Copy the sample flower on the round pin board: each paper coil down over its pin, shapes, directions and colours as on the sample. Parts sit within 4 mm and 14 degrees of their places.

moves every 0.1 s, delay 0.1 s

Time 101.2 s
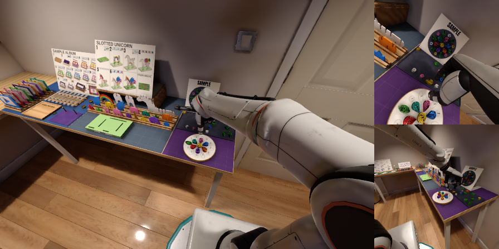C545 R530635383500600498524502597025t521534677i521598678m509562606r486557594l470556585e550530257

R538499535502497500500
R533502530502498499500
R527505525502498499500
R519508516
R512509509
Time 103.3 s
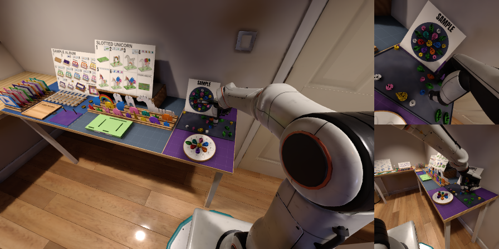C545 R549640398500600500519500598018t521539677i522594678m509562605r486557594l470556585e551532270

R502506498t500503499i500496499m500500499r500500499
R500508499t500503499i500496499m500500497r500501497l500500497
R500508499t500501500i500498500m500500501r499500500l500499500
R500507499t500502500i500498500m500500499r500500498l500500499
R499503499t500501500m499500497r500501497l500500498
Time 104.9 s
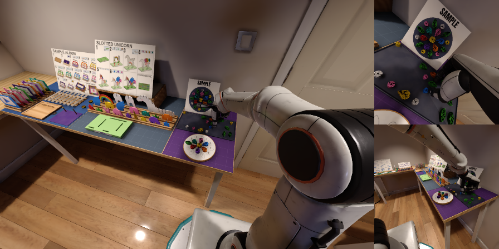C545 R547645398500600500519500598006t521546676i524586678m507561605r486557594l469555585e550533272

Rt500503500i501496500
Rt500503500i500496500
Rt499500500i499500500
Rt500502499i499498499m500500498r500501498l501500498
Rm501500496r500501496l501501497
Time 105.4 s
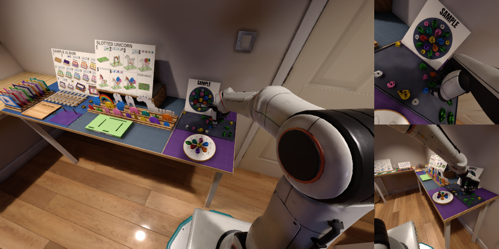C545 R547645398500600500519500598003t521548676i524583678m507562605r486557593l470555584e550533272

Rt501504499i500497499m501500496r500500496l501501496
Rm501500496r500501496
Rm500500497l500500498
Ri499497499m501500497
R500497499l500500499
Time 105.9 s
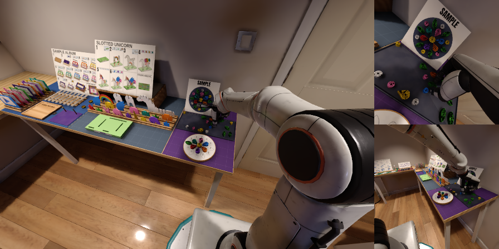C545 R547645398500600500519500598002t521549676i523583678m509562599r486558588l470556580e550533272

R500493499
R500488499
R500484498
R499482495500502500500
R497482490500505500500
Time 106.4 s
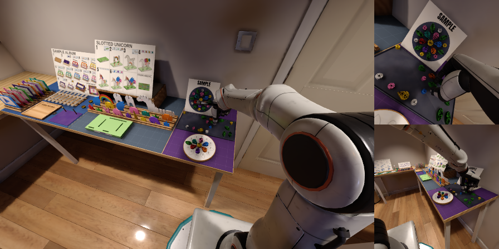C545 R547639397500600500521500598002t521549676i523582678m509562598r486558587l469556579e550532269

R494486483500509500500
R492491476499513500500t499503499
R490496471499516500500
R489498467499518500500
R488500465499519500500
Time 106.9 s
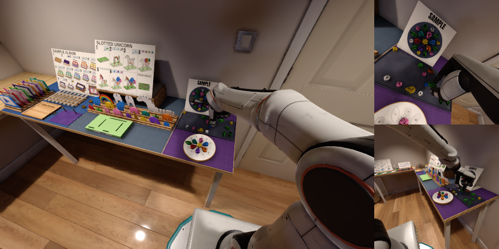C545 R542634384500600501544500590002t520548676i523582678m509562598r486558587l469556579e550530258

R488500465499519500500
R488500466499519500500
R488501466499519500500
R488501465498519500500
R488501465497519500500
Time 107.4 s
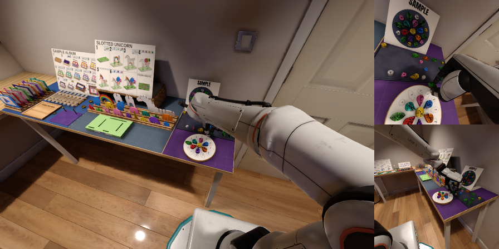C545 R536634366500600502573499568002t520548676i523582678m509562598r486558587l469556579e551530250

R487500465498519500500
R488501465498519500500
R488502465498519500500
R488501466497519501500
R490501471497516501500
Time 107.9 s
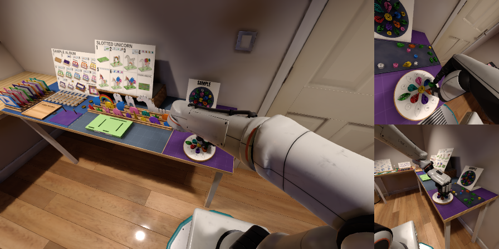C545 R529634348500600502593499538002t520548676i523582678m509562598r486558587l469556579e552530249

R492502477498512500500
R495503484498508500500
R497503490498505500500
R499502495498503501500
hold
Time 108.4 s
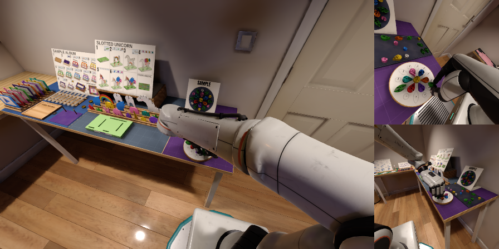C545 R526635340500600501597500524002t520548676i523582678m509562598r486558587l469556579e551530250

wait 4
R501500500
hold
hold
hold
R500501500
R500502501
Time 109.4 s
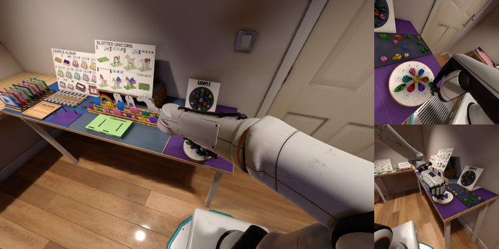C545 R526635340500600500597500524002t520548676i523582678m509562598r486558587l469556579e551530250

R500503501
R501504501i500498500
R501506500t500501500i500499500
R501508499t500499500i500501500
R501508499t500498500
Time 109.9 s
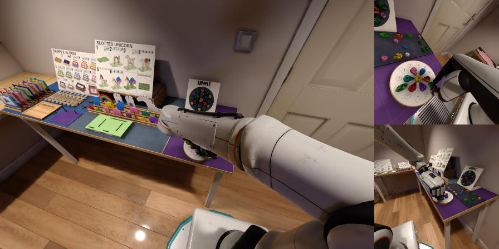C545 R526638341500600500597500524003t520548676i522583678m509562598r486558587l469556579e550530252

R501506500t500498500i500502500
R501503499t500498500i499503500
Ri499504500m500500501r500500501l500500501
Rt501499500m500500503r500500503l500500502
Rr500499504l500500502
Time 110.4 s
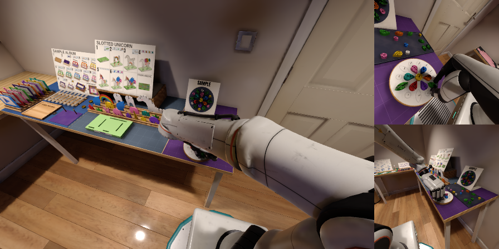C545 R526641340500600500597500524007t520545676i522586678m510562599r486558588l469556580e549530252

Ri500502500m499500503r500500503l500500502
Rm499500503r500500503l501500502
R500499499t501498500i500503500m499500503r500499502l501500502
R500497499m500500503
R500495499t500496500i499504500l500499501
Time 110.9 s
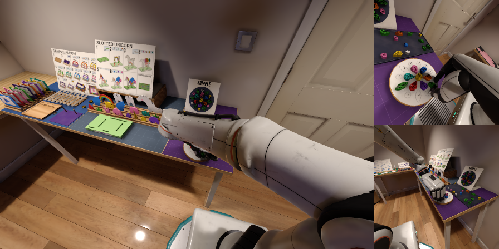C545 R526640340500600500597500524010t521544676i522589678m509562604r486557593l470556583e550530252

R501494499t500496500l500499501
R501492499i499503500
R501491500t500496500i499504500
R501490501500501500500
R504493504500502500500t500494500i500506500m499500500r500500501
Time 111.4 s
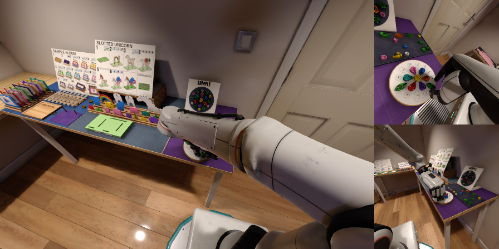C545 R526637340500600500597500524018t521539676i521594678m509562606r486557593l469555584e551530250

R509496509500504500500
R516498517500506500500
R522498524500509500500
R527498529500512500500i500501500
R530499533500513499500
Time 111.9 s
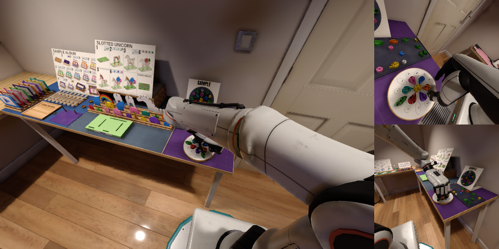C545 R534635349499600500599501512025t521534676i522598678m508562606r486557594l469555584e547530258

R531500534500513499500
R532500535501513499500
R531499534501513499500
R531500534501513499500
R526503529501511499500
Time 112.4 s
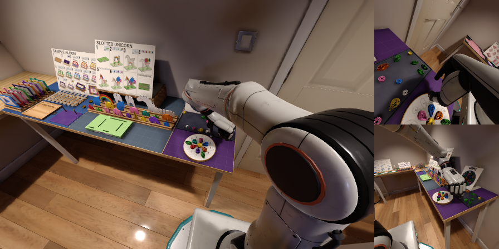C545 R550635368499600499599500487026t521534676i522599678m508562606r486557594l469555584e544534276

R521506522501509499500
R514508514501506499500
R509509508501503500500
R504507503
R502503501
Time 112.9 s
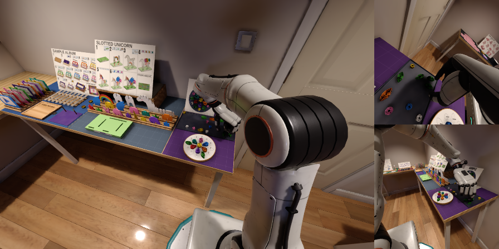C545 R559639377499600499597500474026t521534676i522599678m508562606r486557594l469555584e544538286

R500501499501500499500
hold
hold
hold
hold
hold
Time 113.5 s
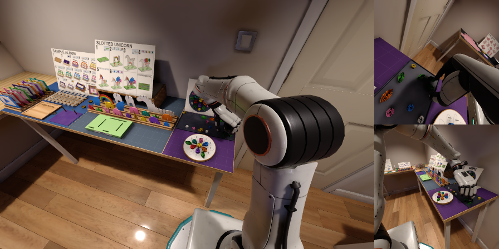C545 R559640377500600500597500475026t521534676i522599678m508562606r486557594l469555584e544538286

hold
R499500496i499500500m501500500
R498500493t500502500i499499500
R497500492t500504500i499496500
R498500493
R499503495t500503500i500495500
R500506498t500503500i500495500
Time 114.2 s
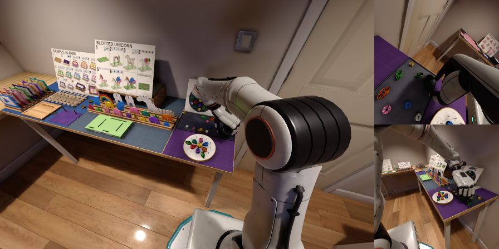C545 R558640375500600500597500475020t521537676i521596678m509562605r486557594l469555584e544537284

R500508499t500503500i500495500
R500508499t500503500
R500506500t500503500
R501503501i500497499m500500498r500501498l501500499
R502500503t500501500i500499500m499500500r499500500l501500500
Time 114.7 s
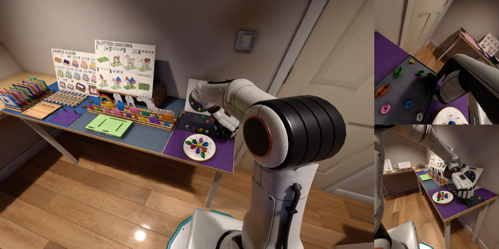C545 R557645375500600500597500475014t521541676i522591678m509562605r486557594l469555584e544538286

R502499505t500501500i500498500r500500499
R502500505t500502500i500498500m500500498r500500497l500501498
R502500504t500501500i500501500m500500501r500500501l500500501
R502500502m500500501r500500501l500500501
hold
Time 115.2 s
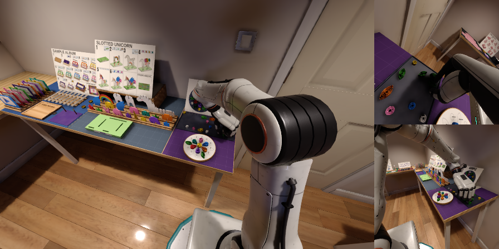C545 R558645377500600500597500475011t522543676i522589678m509562605r486557593l470556584e543539288

hold
Rt500502500i500498500
Rt500504500i501496500
hold
Rt499504500i500496500
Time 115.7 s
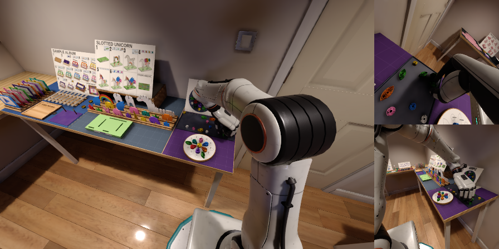C545 R558645377500600500597500475008t522546676i523587678m509562605r486557594l470555584e543539288

Rt499503500i499496500
Rt500503500i500496500
Rt500504500i500495500
Rt500501499i500498499
Rt500502499i500497499m500500497r500501497l501500498
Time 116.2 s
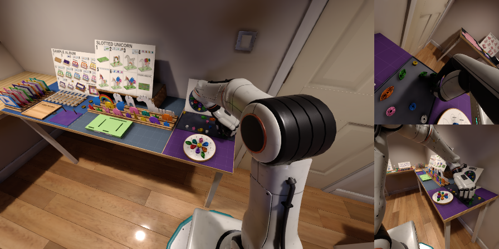C545 R558645377500600500597500475002t521549677i522583679m509562605r486557594l470555584e543539288

Rt501502499m500500495r500500496l501501496
Rt501505499i501497499r500500496
Rm500500496r500501497l500501497
hold
hold
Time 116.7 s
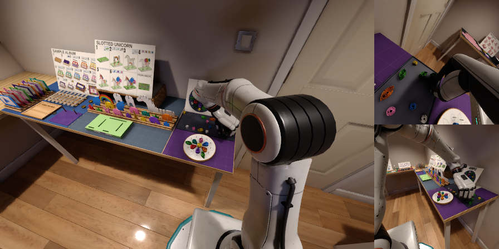C545 R558645377500600500597500475002t521549676i523583678m509562600r486558589l470557580e543539288

R500496499
R500493499
R501488499
R500484498500501501500
R495482495500502501500
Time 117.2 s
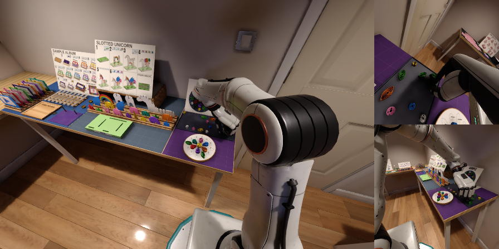C545 R558642377500600500597500475002t521549676i523583678m509562599r486558588l470557579e544538286

R488483491500504500500
R479487484500507500500
R470490478500510500500
R463495472499513500500
R458499469499514500500
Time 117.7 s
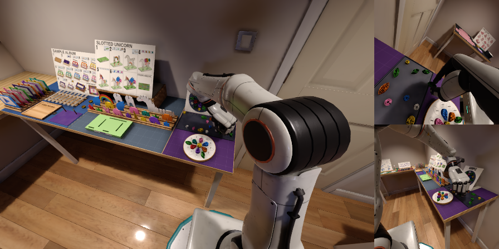C545 R547634370500600501593500462002t521549676i523583678m509562599r486558588l470557579e541537282

R456501468499514500500
R455500467499515501500
R456500468499515501500
R457500469499514501500
R463501473499512502500
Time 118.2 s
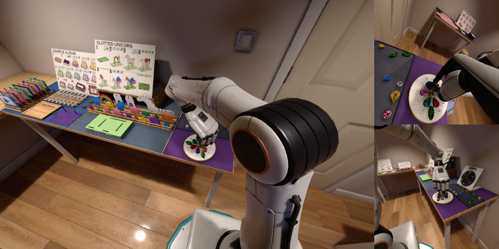C545 R523634353501600501579500439002t521549676i523583678m509562599r486558588l470557579e536537280

R471502478499510502500
R481502485498507501500
R489502491498504501500
R496501496499502502500
R499501498
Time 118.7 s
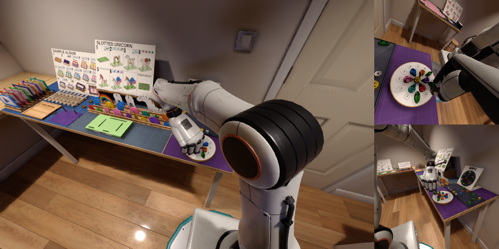C546 R505637345501600500570499429002t521549676i523583678m509562599r486558588l470557579e527538280

R500500499
hold
hold
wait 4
R501500500
R502501501
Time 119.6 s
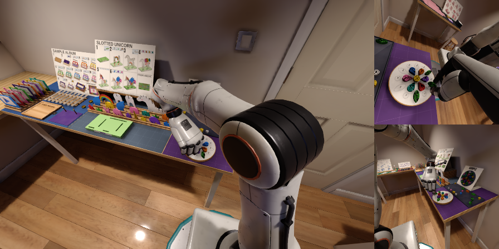C546 R504637344500600500570500428002t521549676i523583678m509562599r486558588l470557579e527538280

R502502501
R501504500t501503500m500500499r500500499
R500506499t500501500i500499500
R500508499t500499500i500501500m500500501r500500501
R501507499i500502500m500500501r500500501
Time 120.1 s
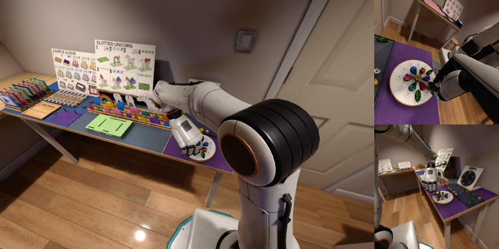C546 R505640345500600500570500428003t521548677i523583678m509563599r486558588l470557579e527539281

R501506500t500498500i500502500
R500503499t500498500i500503500
Ri499503500
R500499498m500500502r500500503l500500502
Rt500499500i499502500m500500503
